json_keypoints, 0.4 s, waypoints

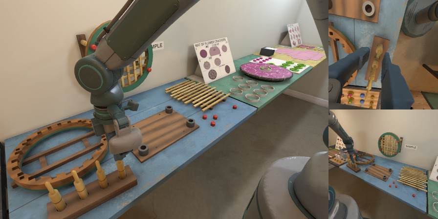R 414 384 146, 0 -1 -100, -100 -1 0, 35. Base. Camera 60 455 516, 71 -45 -54, -53 -85 0
{"arm": {"points": [414.0, 385.0, 266.4, 441.0, 384.4, 146.3, 386.3, 383.6, 146.5]}, "base": [0.0, 0.0, 0.000]}

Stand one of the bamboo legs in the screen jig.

{"arm": {"points": [415.1, 384.7, 195.0, 442.2, 384.3, 75.0, 387.4, 383.6, 75.1]}}
